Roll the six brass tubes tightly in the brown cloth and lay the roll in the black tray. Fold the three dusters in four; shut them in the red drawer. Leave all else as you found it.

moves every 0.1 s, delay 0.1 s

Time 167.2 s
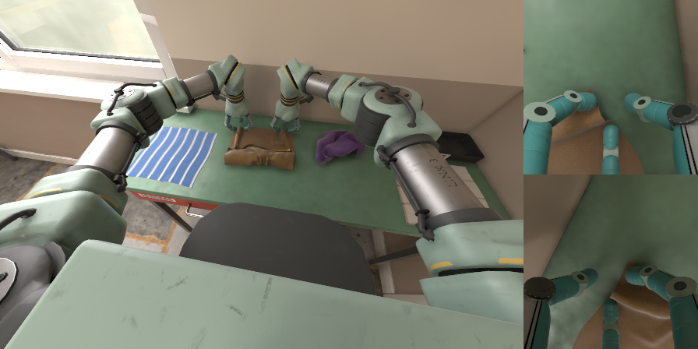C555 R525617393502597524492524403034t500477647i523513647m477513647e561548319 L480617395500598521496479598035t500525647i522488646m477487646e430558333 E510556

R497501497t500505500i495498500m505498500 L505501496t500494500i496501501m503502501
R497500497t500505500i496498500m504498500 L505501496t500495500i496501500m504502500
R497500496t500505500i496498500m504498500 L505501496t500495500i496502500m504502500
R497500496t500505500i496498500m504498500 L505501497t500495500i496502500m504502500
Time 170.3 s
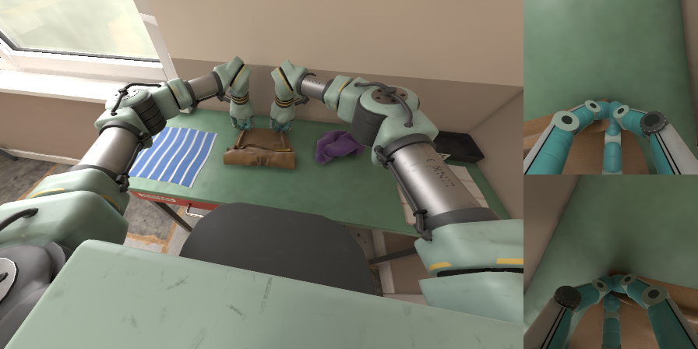C555 R521617391502597523492524403000t500495648i506503647m492505646e560548319 L484617393500598520497480598000t500504647i505496647m493499646e431558333 E510556

R501475492497497501500 L500476493500506500500
R501474491498497500500 L500474491500505500500
R501476488498498500500 L499476489499503501500
R501477487498499500500m534479467 L499477488
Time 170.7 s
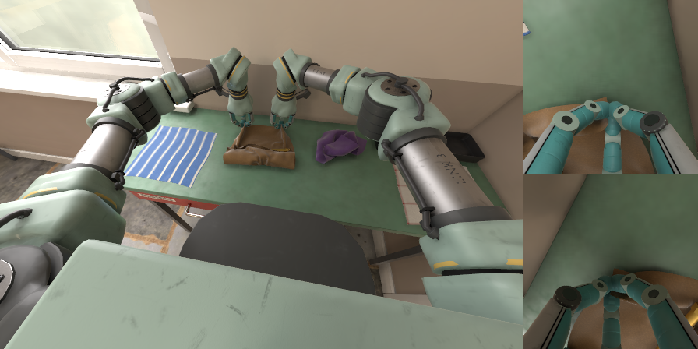C555 R521611389501598521495521402000t500495648i506503647m493505646e561543319 L484611391501598521503479598000t500504647i505496647m493499646e429555333 E510556

R501478486 L499477487498501500500
R501477486498500500500 L499477487498500500500
R501478486498500500500 L499477486498500500500
R502478485498500500500 L499478485498500500500
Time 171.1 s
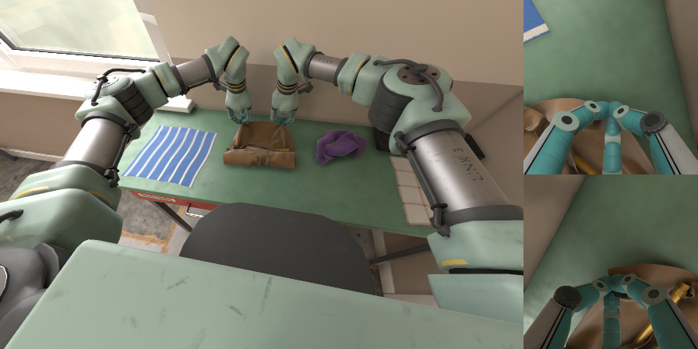C555 R521604385501598519496519402000t500495648i506503647m493506646e565538319 L483604387501598519504481598000t500504647i505496647m493499646e427550332 E510556

R501480483497500500500 L499480483497500500500
R501481481497500500500 L498482482497500500500
R501483480496500500500 L498483481497500501500
R501484479 L498484480497500501500
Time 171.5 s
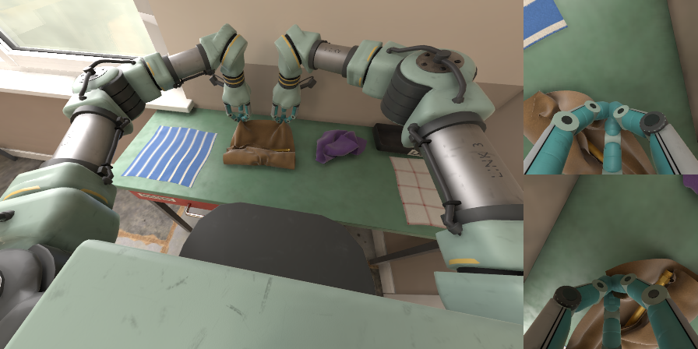C555 R521598381501599517496517401000t500495648i506503647m493506646e568533318 L483598382501599516504483599000t500504647i505496647m493499646e424546332 E510556

R501485479497500501500 L499485479496500501500
R501486478497500501500 L498487478
R501489477497500500500 L498488477497500500500
R500490476497500500500 L498490476497500500500
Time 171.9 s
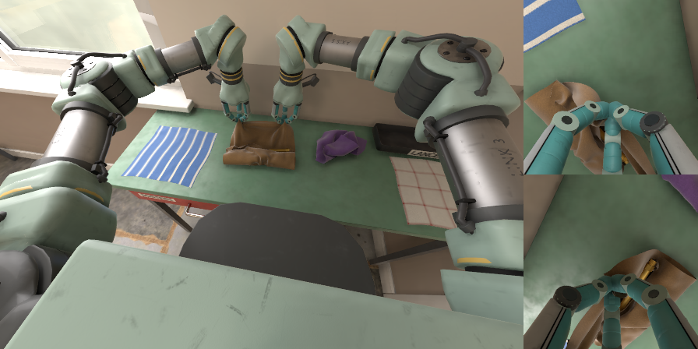C555 R521593374500599513496513401000t500495648i506503647m493506646e572529317 L482594376500599513504487599000t500504647i505496647m493499646e422543331 E510556

R500491475497500500500 L498491476497500500500
R500492475497500500500 L498492476
R500493478 L499493479498500500500
R501494483498500500500 L499494483
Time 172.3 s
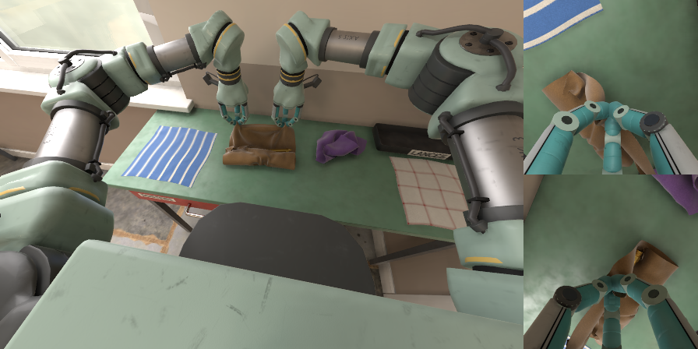C555 R521591367501599510496510401000t500495648i506503647m493506646e575527316 L481591369501599510504490599000t500504647i505496647m493499646e419542330 E510556

R501496489 L500496489
hold
hold
hold
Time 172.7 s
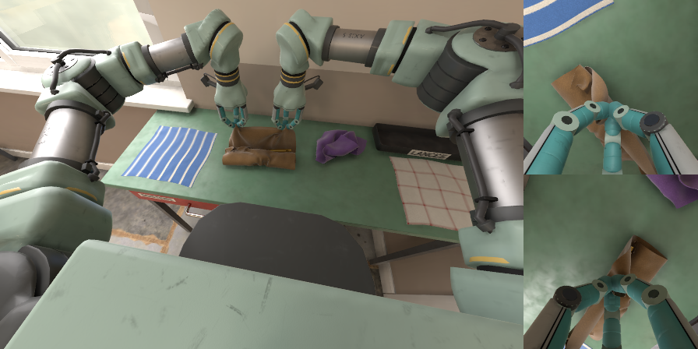C555 R521590363501600509496509400000t500495648i506503647m493506646e577525316 L481590365501600509504491599000t500504647i505495647m493499646e418541330 E510556

hold
hold
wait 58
R501497497 L500497497
R501496495 L500496496
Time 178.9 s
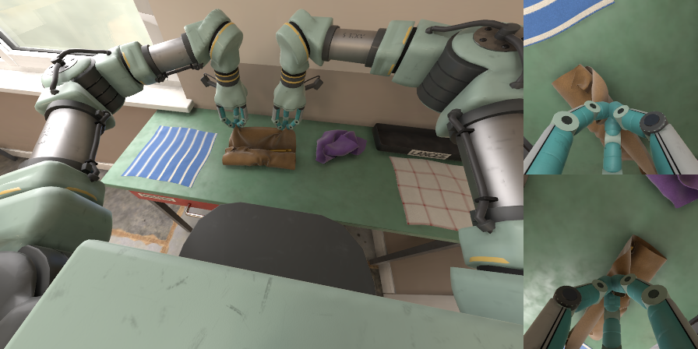C555 R521590363501600508496508400000t500495648i506503647m493506646e577525316 L481590365501600509504491599000t500504647i505495647m493499646e418541330 E510556

R501493493 L499493494
R501492492 L499491492
R501491491 L499490491
R501491491 L500490490
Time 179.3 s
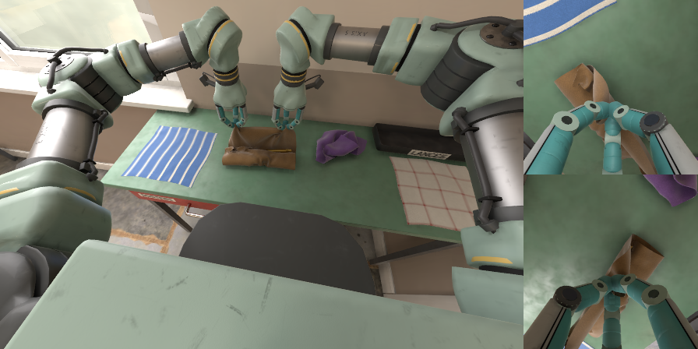C555 R521588361501600509496509400000t500495648i506503647m493506646e578524315 L481588363501600509504491599000t500504647i505495647m493499646e417541329 E510556

R501490491 L500491490
R501490490 L500491490
R501490490e503499499 L499490491
R501490490 L499490491
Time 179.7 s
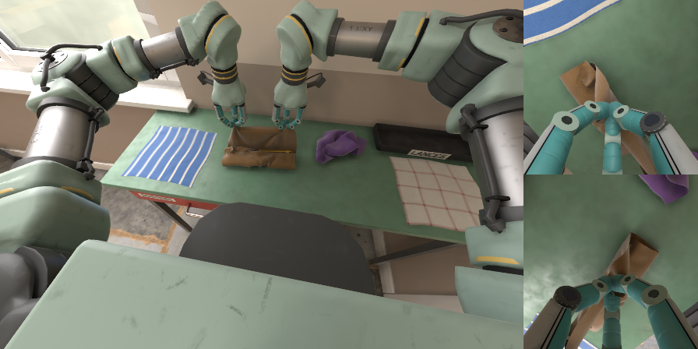C555 R521586359500600509496509400000t500495648i506503647m493506646e579523314 L481586361501600509504491599000t500504647i505495647m493499646e416539329 E510556

R501491492 L499491492
R501493493 L500493493
L500495495
hold
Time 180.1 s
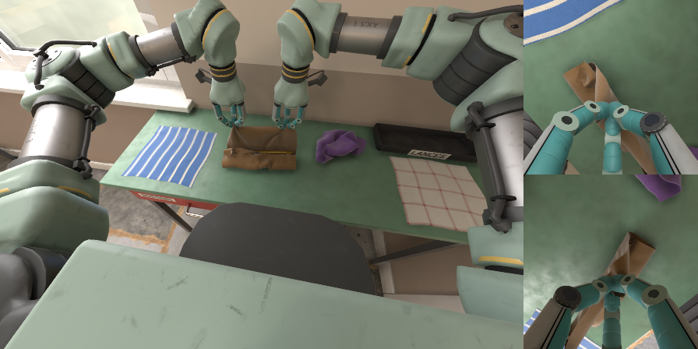C555 R521583357500600509496509400000t500495648i506503647m493506646e580522314 L481584359501600509504491599000t500504647i505495647m493499646e416538329 E510556

hold
hold
hold
hold
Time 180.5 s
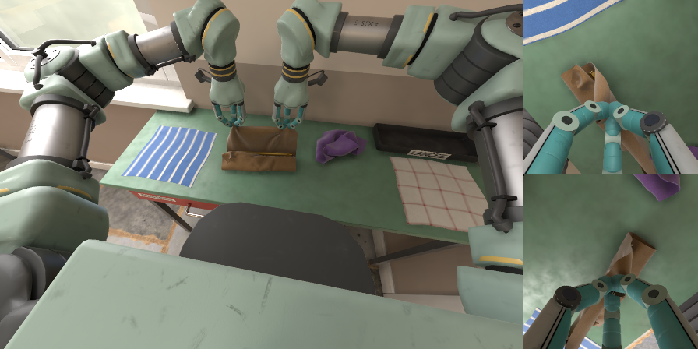C555 R521583357500600509496509400000t500495648i506503647m493506646e580522314 L481583358501600509504491599000t500504647i505495647m493499646e416538329 E510556

hold
hold
hold
hold
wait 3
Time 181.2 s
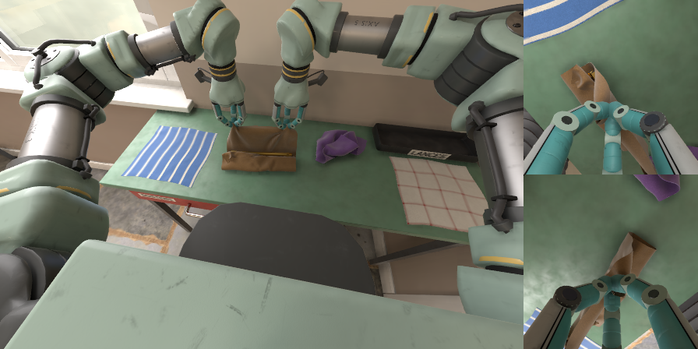C555 R521583357500600509496509400000t500495648i506503647m493506646e580522314 L481583358501600509504491599000t500504647i505495647m493499646e416537329 E510556

hold
hold
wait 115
R502500501 L500500502
R502501505 L500501506
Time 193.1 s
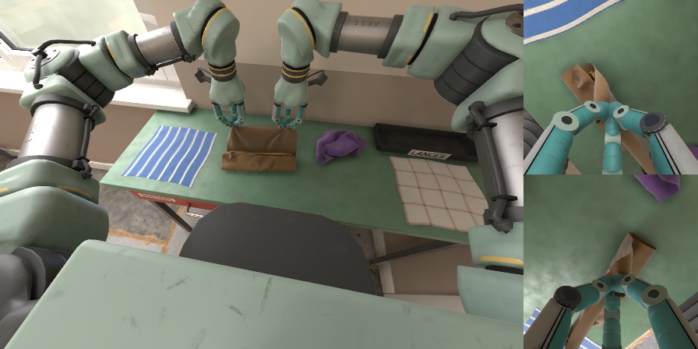C555 R521583357500600509496509400000t500495648i506503647m493506646e580522314 L481583358501600509504491599000t500504647i505495647m493499646e416537329 E510556

R502503511501500500500 L501503511
R502505515 L501505515501500501500
R502506518502500500500 L501506518
R503506519 L501506519502500501500
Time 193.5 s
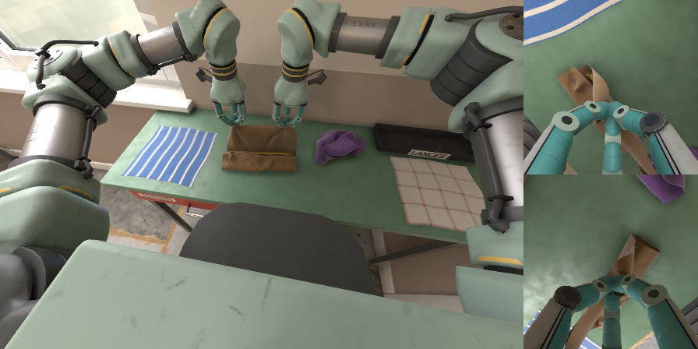C555 R521584360500600509496509400000t500495648i506503647m493506646e579522314 L481584361501600509504491599000t500504647i505495647m493499646e416538329 E510556

R503506519502500500500 L501506520502500500500
R503506519502500500500 L501506519502500500500e509510504
R502507519502500499500 L501507519502500500500e510509504
R502508518502500499500 L502508518502500500500
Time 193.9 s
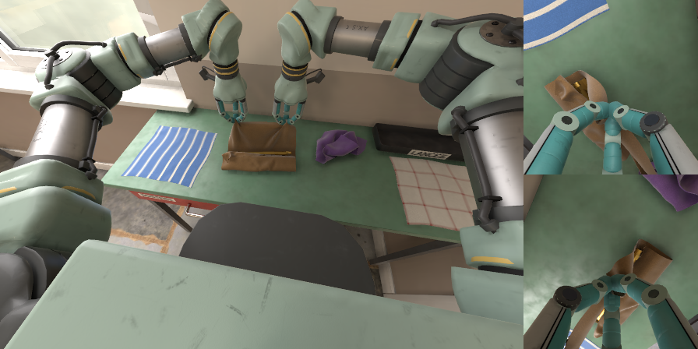C555 R521586366500599510496510401000t500495648i506503647m493506646e577524315 L481586368501599511504489599000t500504647i505495647m493499646e419539330 E510556

R502511517503500499500 L501511517503500500500
R503512516 L502512516
R502513515503500500500 L501513515503500500500
R502514515503500500500 L502514515
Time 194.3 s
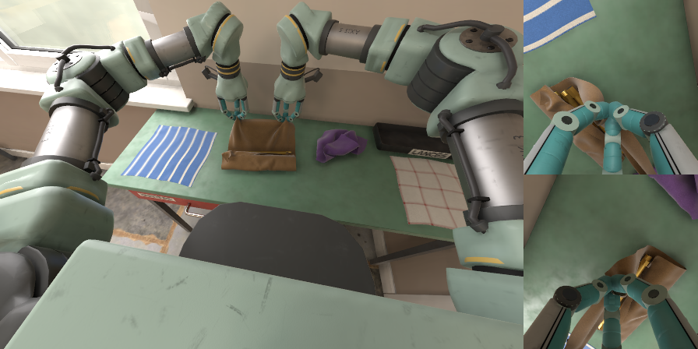C557 R517595371501599513495513401000t500495648i506503647m493506646e569533315 L477595373501599513505487599000t500504647i505495647m493499646e416547331 E510556

R502514515 L501514515503500500500
R502514515503500500500 L502514515
R502514514 L501514514503500501500
R502515513503500500500 L501515514503500501500
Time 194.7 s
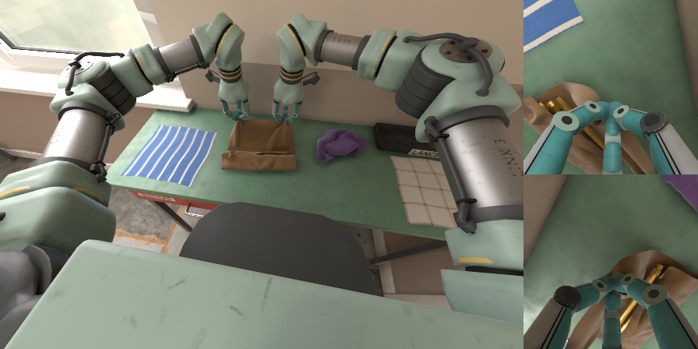C557 R517600376501599515495515401000t500495648i506503647m493506646e566536316 L477600378501599515505485599000t500504647i505495647m493499646e417550332 E510556

R502516512m533479468 L501516513503500500500
R502516512503500499500 L501517512503500500500
R502517512503500499500 L501517511503500500500
R502517510503500499500 L501517511
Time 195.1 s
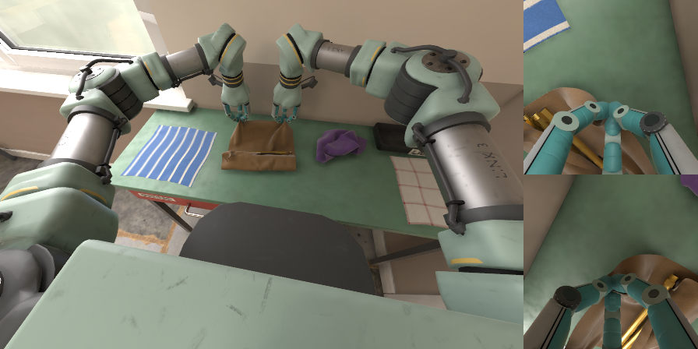C557 R518605381501598517495517402000t500496648i507503647m494506646e564540317 L478605383501598518505482598000t500504647i505495647m493499646e419553333 E510556

R502515508503500500500 L501515509502500500500
R502512506 L501512507502500500500
hold
hold
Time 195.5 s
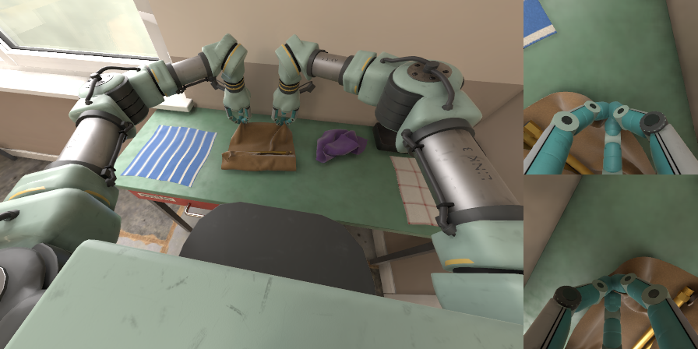C557 R518610384501598520495520402000t500496648i506503647m494506646e562544317 L478610386501598520505480598000t500504647i505495647m493499646e420556333 E510556

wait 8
R502499499
hold
hold
hold
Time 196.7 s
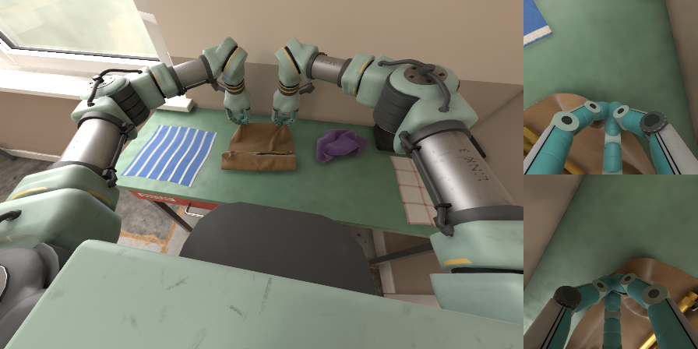C557 R518611385501598520495520402000t500496648i506503647m494506646e562545318 L478611387501598521505479598000t500504647i505495647m493499646e420557333 E510556

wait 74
R501500500 L500500501
R501502502 L500502503
R502505505 L501505505
R502507507 L501507507
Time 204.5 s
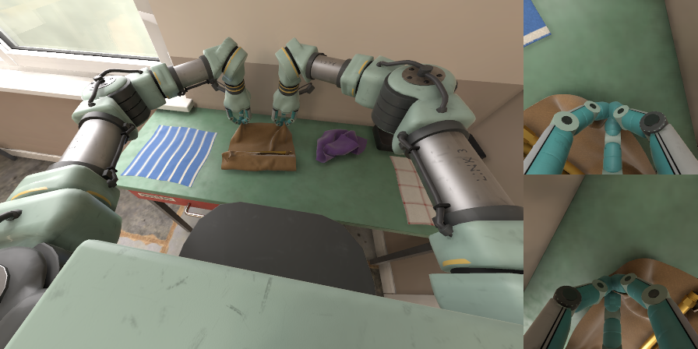C557 R518611385501598520495520402000t500496648i506503647m494506646e561545318 L478612388501598521505479598000t500504647i504495647m493499646e421557333 E510556

R502509508 L501509509
R502509509 L501509510
R502509509 L501509510
R502510508 L501509509
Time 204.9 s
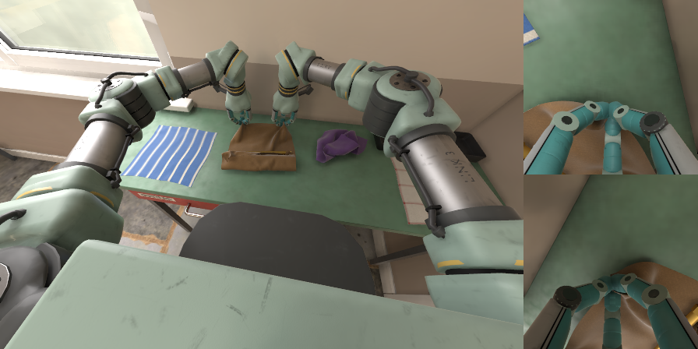C557 R518614388501598520495520402000t500496648i506503647m494506646e558548318 L478615391501598520505480598000t500504647i504495647m493499646e423559333 E510556

R501511506 L500511507
R501512503 L500512504
R501512499 L501512499
R500512496 L501511496
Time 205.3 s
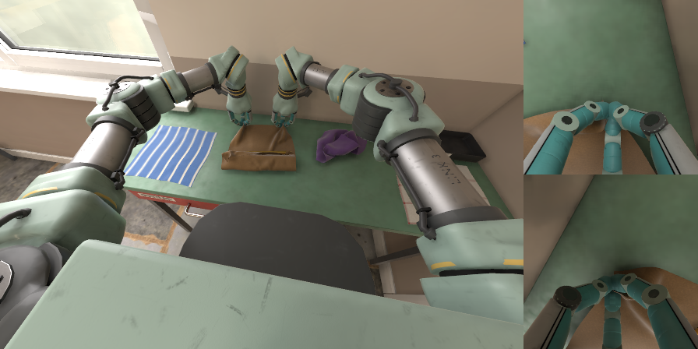C557 R518618391501598520495520402000t500496648i506503647m494506646e554551318 L478618393501598520505480598000t500504647i504495647m493499646e425561333 E510556

R500510494 L502510494
R499507493 L501508494
hold
R500501496
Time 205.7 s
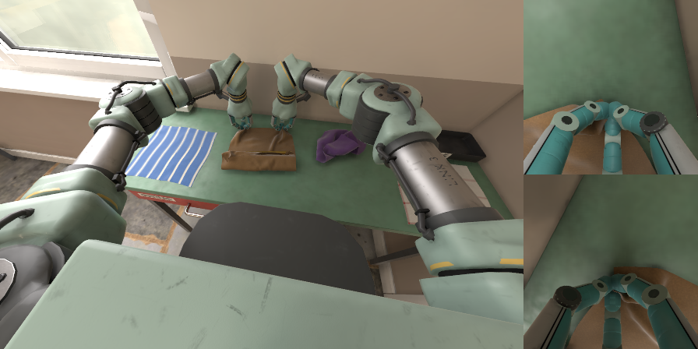C557 R518622390501598520495520402000t500496648i506503647m494506646e555553318 L478622392501598521505479598000t500504647i504495647m493499646e425563333 E510556

L501499498
hold
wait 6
R502499499i464480464m532479469 L499499499t500469476i467521465m535517467
R503498499t500519485i475487478m521485481 L498498500t500482486i478515479m524511480
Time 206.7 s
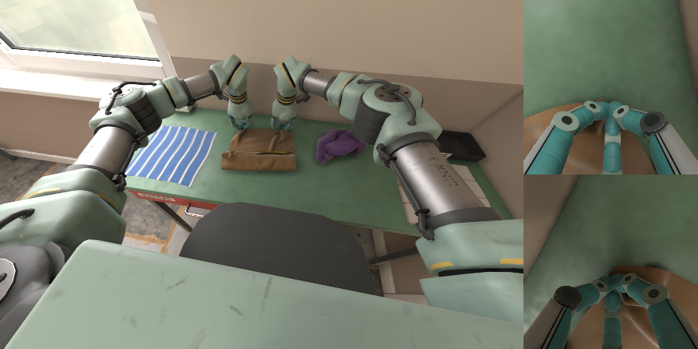C557 R518622389501598520495520402000t500496648i506503647m494506646e555553318 L479622392501598521505479598000t500504647i504495647m493499646e424564333 E510556

R504498500t500492496i501502494m497499496 L497498501t500511499i504500495m499496496
R505498500t500474499i521513499m478510501 L496498502t500524500i523489500m480485501
R506498500t500474500i525517500m475513502 L496498502t500527501i527486501m476483502
R505498500t500476501i524516502m476513503 L497498501t500522500i522487503m479487503
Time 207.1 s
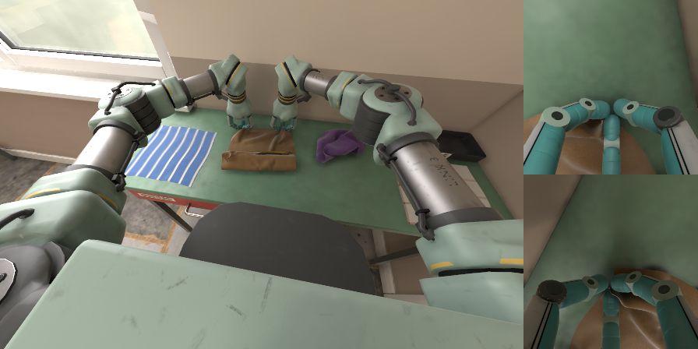C557 R519622390501598520495520402019t500481646i514507645m485509644e555553318 L478622392501598520505479598018t500518647i514492645m485492645e424563333 E510556

R505498500t500489500i511507501m489506501 L497498501i511494501m490494501
R505498500t500496500m497502500 L497499501i505497500m495497500
R505499500i499499501 L497499501m497497500
R505499500 L496499502
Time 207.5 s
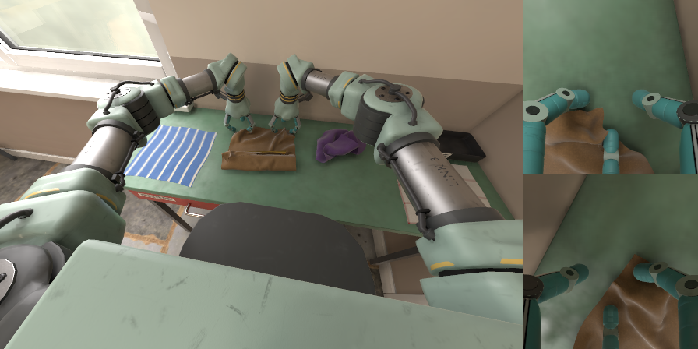C557 R520622391501598520495520402055t500465646i531518646m469518646e555553318 L476622393501598520505479598052t500534646i529483646m470483646e424563333 E510556

R505499500m501499500 Li502499501
R505498500 L496499502
R505498500 L497499501
R505498500 L496499501m501500501
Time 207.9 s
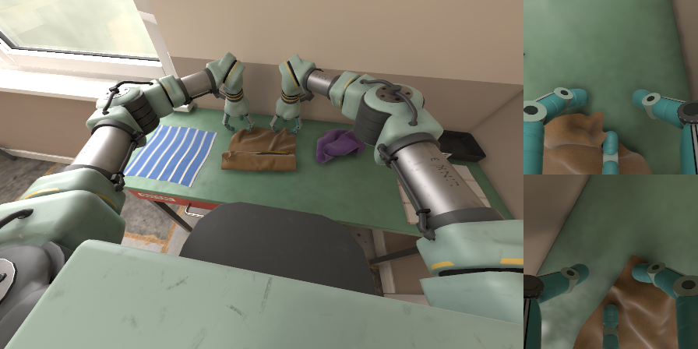C557 R521622391501598520495520402053t500465646i530517647m470517646e556553318 L475622394501598520505480598055t500534646i530482646m468481646e423563333 E510556

R505498500 L497499501
R505498500 L496499501m501501501
R505498500 L496499502m502501500
R505498500 L496498502
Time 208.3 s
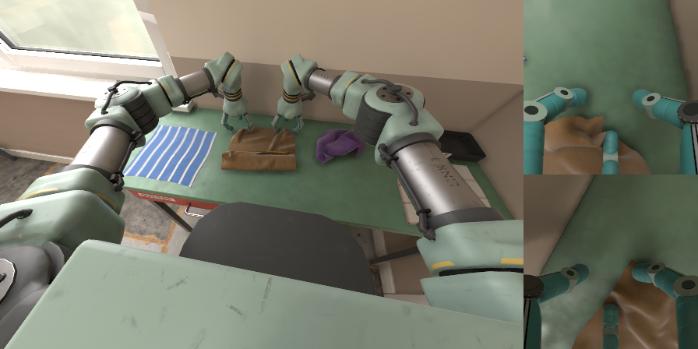C557 R523622392501598520495520402053t500465646i530517647m470517646e556553318 L474622394501598520505480598055t500534646i531482647m468482647e423563333 E510556

R503494499 L498495500i500501500
R502489498 L499490498
R501482496 L500482496
R501477494 L500476496i499500500
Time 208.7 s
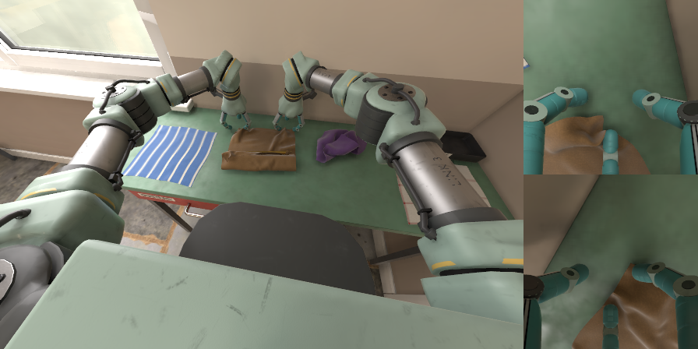C557 R523620392501598520495520402053t500465646i530517647m470517646e556553318 L473621395501598521505479598054t500534646i531483647m470482647e422562332 E510556

R500477494 L501476495
R500480495 L501480496
R500486497 L501487497
L500493498
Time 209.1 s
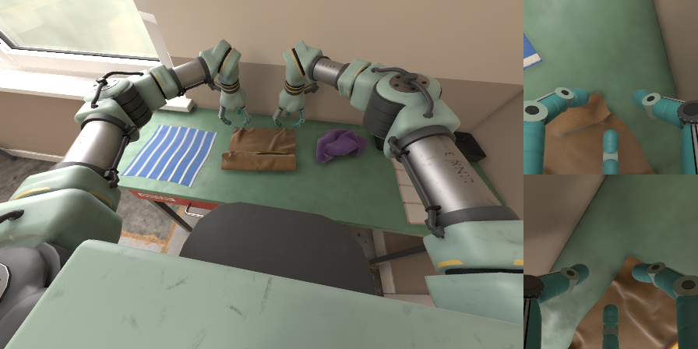C557 R523614391501598521495521402053t500465646i530517647m470517646e558548318 L473614394501598521505479598054t500534646i530483647m470482647e421558333 E510556

hold
R501498498
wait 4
R501499497
hold
hold
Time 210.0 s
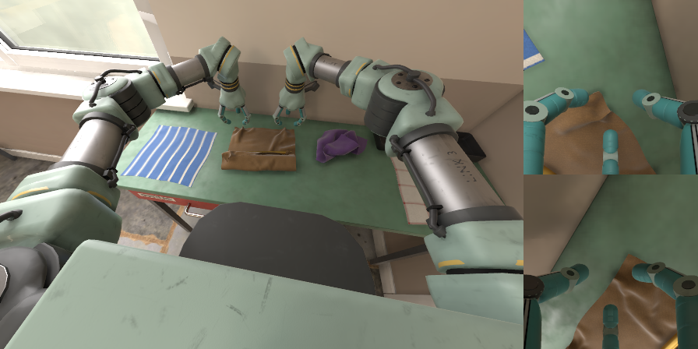C557 R523613391501598520495520402053t500465646i530517647m470517646e559547318 L473613394501598521505479598053t500534646i530483647m470482647e421557333 E510556

hold
R499496492 L500496492
R496494485 L499494485
R493490475 L498490474
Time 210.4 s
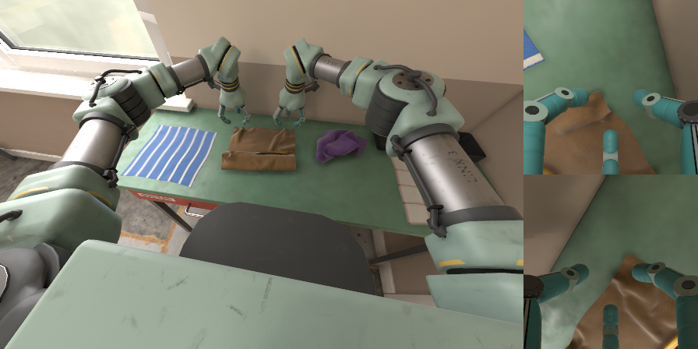C557 R523613391501598520495520402053t500465646i530517647m470517646e559547318 L473613393501598521505479598053t500534646i530483647m470482647e421557333 E510556

R489488468 L498487466
R488487463 L498486460
R486487461 L498486458e481499493
R486488461499500500500 L498488457498500500500
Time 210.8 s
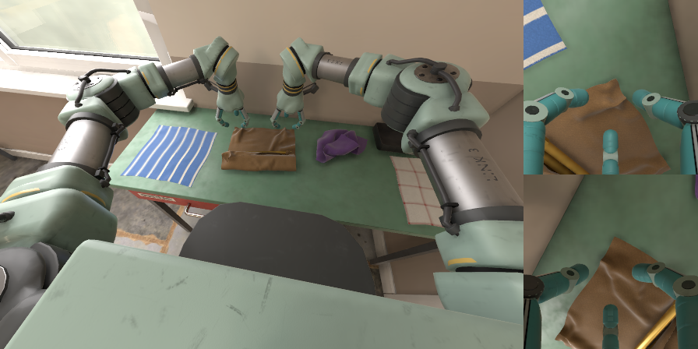C557 R520610382501598521495521402053t500465646i530517647m470517646e566543317 L472610385501598521505479598053t500534646i530483647m470482647e414556331 E510556

R486490460498500500500 L498490457497500500500
R485492461496500500500 L498493456495500500500
R485494461495500501500 L498496456495500501500
R484496461493500501500 L499496456494500501500
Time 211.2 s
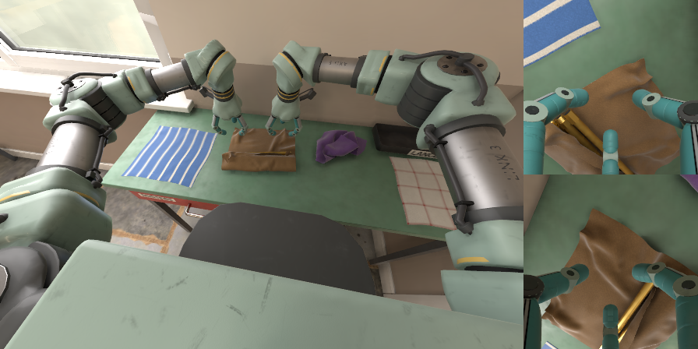C555 R520602371501598520496520402053t500465646i530517647m470517646e575534317 L476602372501598519504481598053t500534646i530482647m470482647e413550328 E510556

R484497462493500501500 L499497457494500501500
R486498466494500500500 L499497463494500500500
R489498473495500500500 L499498470495500500500
R493498483 L499498481
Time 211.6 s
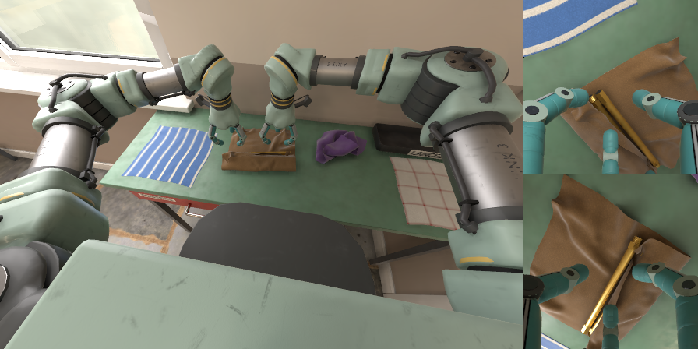C555 R515601359501599513496513401053t500465646i530517647m470517646e576532317 L476601358500599513504487599053t500534646i530482647m470482647e410550326 E510556

R497498491 L500499489
hold
hold
L501498499
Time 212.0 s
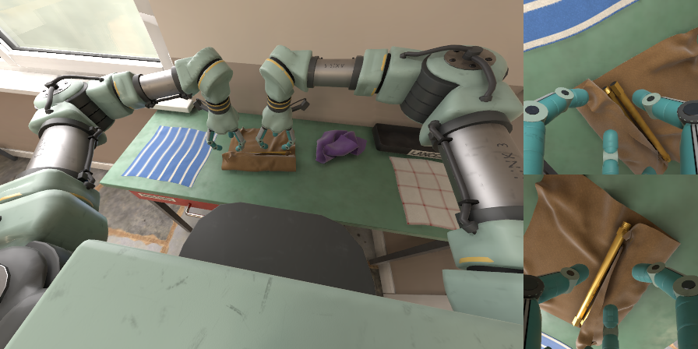C555 R513601355501599510496510401053t500465646i530517647m470517646e575532317 L475601354501599510504490599053t500534646i530482647m470482647e409550326 E510556

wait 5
R500499499 L501500498499499500500t500496501i495503500m505503500
L501501497499497500500
L501504495497494500500t500495500i495503500
R501499499 L501505494497491500500t500494500i495503500m505503500
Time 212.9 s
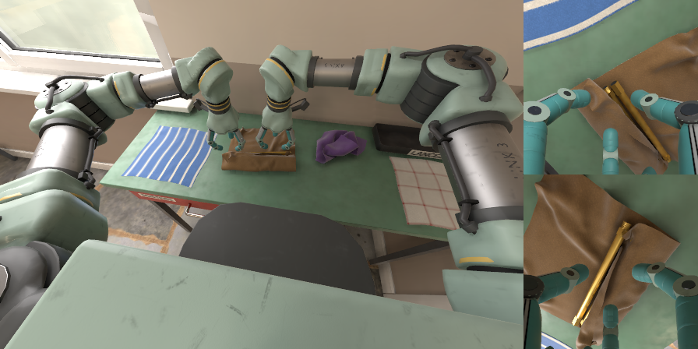C555 R513601355501599510496510401053t500465646i530517647m470517646e575532317 L475601353501600510503490599047t500532647i527484647m473484647e409550326 E510556

L501506493496490500500t500491497i490506496m510506496
L500507492496490500500t500497500i497501500m503502500
L500507492495490500500t500491497i488507495m512507495
L500508492495489500500t500502502i503498502m497499502
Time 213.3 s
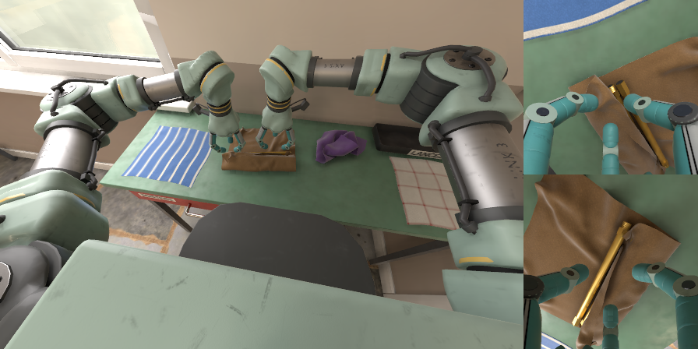C555 R513601355501599510496510401053t500465646i530517647m470517646e575532317 L476603352500600506494494600030t500524645i520489645m481489645e409552326 E510556

L501509493496490500500t500502501m497498501
L501511493497492500500
L501512495498494500500
L501511496
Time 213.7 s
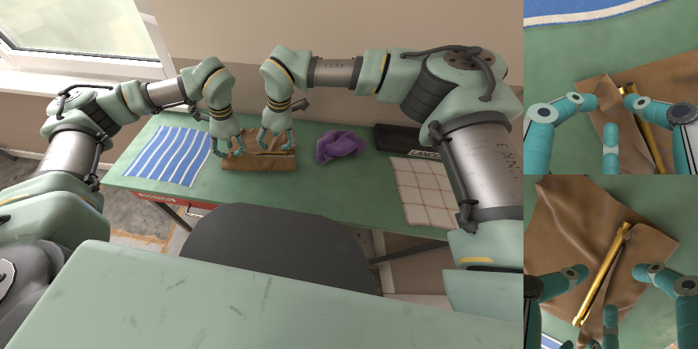C555 R513601355501599510496510401053t500465646i530517647m470517646e575532317 L475607349500600501483499599033t500525647i521488647m479488646e410555325 E510556

L501508497
L501504498
hold
hold
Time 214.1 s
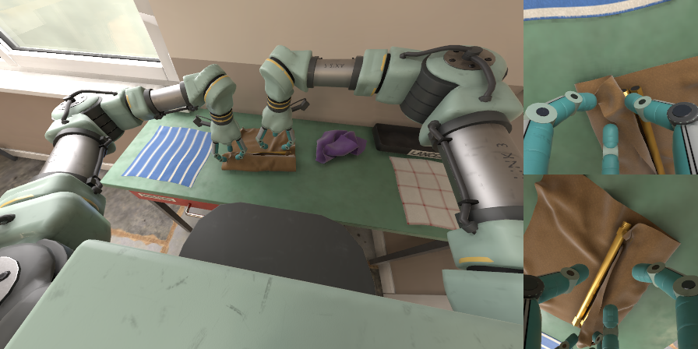C555 R513601355501599510496510401053t500465646i530517647m470517646e575532317 L476610349500600500480500598035t500526647i522487647m478487646e410557325 E510556

hold
Lt500495500i495503500m504502500
hold
Lt500495500
Lt500495500i495503500m504503500
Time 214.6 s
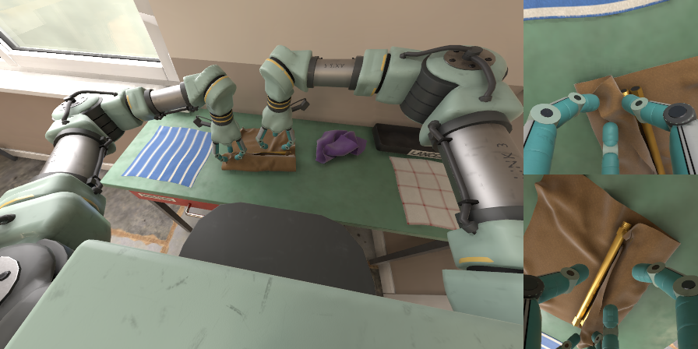C555 R513601355501599510496510401053t500465646i530517647m470517646e575532317 L476610349500600500480500598027t500521647i519489647m481489646e410557325 E510556

Lt500495500i495503500
Lt500495500i495503500m504502500
Lt500495500i495503500m504502500
Lt500495500i495503500m504502500
